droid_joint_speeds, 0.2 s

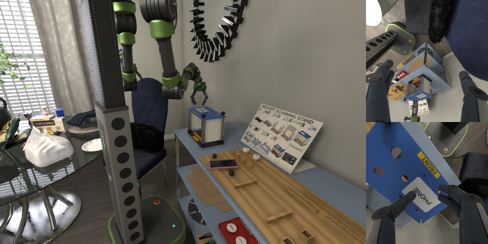R joints -38 14 96 -39 -105 -104, 484 14 270, -4 2 -100, -63 78 4, 43, tips 0 -31 146, 12 30 147, -12 29 147. L joints 81 8 123 44 -109 159, 242 564 391, 16 -29 -94, 88 48 0, 126, tips 0 75 145, 12 -74 147, -12 -74 147. Torso joints 831. Base. Camera -306 -955 582, 52 78 -34, 83 -56 -2

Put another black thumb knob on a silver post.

[0.06, -0.03, 0.22, -0.03, -0.11, -0.18, 0.66, 0.000, 0.000, 0.000, 0.000, 0.000, 0.000, 0.000, 0.000, 0.000, 0.00, 0.01, -0.03, 0.00, 0.01, -0.01, 0.00, 0.000, 0.000, 0.000, 0.000, 0.000, 0.000, 0.000, 0.000, 0.000, 0.000, 0.000, 0.000, 0.00]
